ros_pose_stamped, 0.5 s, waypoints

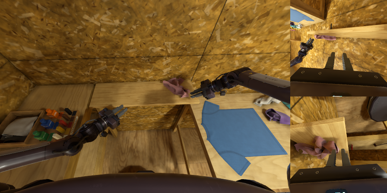R 602 -312 1056, 16 63 -76, -99 10 -13, 16. L 477 123 1087, 75 -62 -22, 63 77 -2, 22. Base. Head 0 52. Camera 132 -1 1636, 62 0 -79, 0 -100 0
right_pose: {position: {x: 0.6015, y: -0.3123, z: 1.0556}, orientation: {x: -0.646, y: 0.679, z: 0.185, w: 0.294}}
right_gripper: {position: 0.0155}
left_pose: {position: {x: 0.4771, y: 0.1233, z: 1.0870}, orientation: {x: 0.256, y: 0.737, z: -0.218, w: 0.586}}
left_gripper: {position: 0.0221}
base: {forward: 0.0000, left: 0.0000, turn_left: 0.000}
head: {pan: 0.000, tilt: 0.900}

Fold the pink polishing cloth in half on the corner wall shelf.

right_pose: {position: {x: 0.6014, y: -0.3124, z: 1.0553}, orientation: {x: -0.646, y: 0.680, z: 0.185, w: 0.294}}
left_pose: {position: {x: 0.4765, y: 0.1172, z: 1.0842}, orientation: {x: 0.267, y: 0.731, z: -0.217, w: 0.589}}
base: {forward: 0.0006, left: 0.0005, turn_left: 0.001}
head: {pan: -0.001, tilt: 0.900}
